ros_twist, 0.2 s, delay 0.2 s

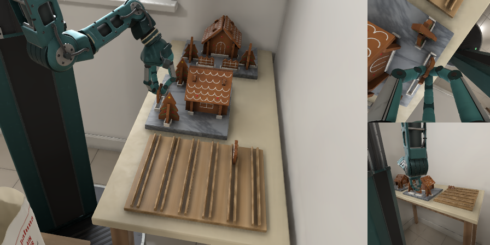R 41 336 77, 12 -3 -99, -67 -74 -5, 4, tips 0 -15 152, 7 4 150, -7 4 150. Base. Camera 823 -107 658, -64 45 -62, 54 84 5

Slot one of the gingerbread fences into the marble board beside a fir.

twist: {linear: {x: 0.000, y: 0.000, z: 0.000}, angular: {x: 0.00, y: 0.00, z: 0.00}}
gripper: {position: 0.000}
thumb: {thumb_x: 0.000, thumb_y: 0.000, thumb_z: 0.000}
index: {index_x: 0.000, index_y: 0.000, index_z: 0.000}
middle: {middle_x: 0.000, middle_y: 0.000, middle_z: 0.000}
cmd_vel: {linear: {x: 0.000, y: 0.000}, angular: {z: 0.00}}
